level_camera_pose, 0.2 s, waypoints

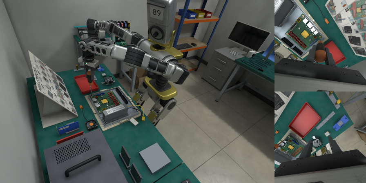R -246 557 1032, 0 100 0, -4 0 100, 52. L -220 582 783, 0 100 0, -93 0 35, 28. Base. Camera 777, 8 64 76, 99 -13 0
R438639508500600500496500600052 L445645446500600500407500535028 B500500500

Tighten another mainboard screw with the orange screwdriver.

L445646446500600499403500523019
